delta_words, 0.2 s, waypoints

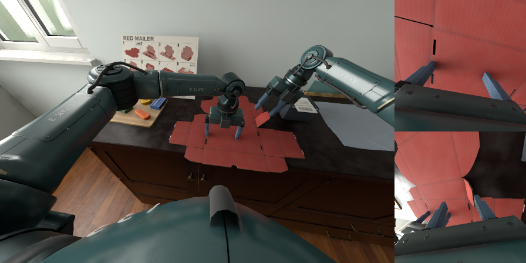R 278 324 440, -36 93 6, 92 36 -13, 62. L 100 391 366, 0 100 1, 99 0 -15, 110. Base. Head 9 46. Camera 406, 0 72 70, 100 0 0

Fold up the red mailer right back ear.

R left 26 up 6 away 5 tipleft 7 close 1 L down 11 tipaway 0 open 1 B500500500 E501500
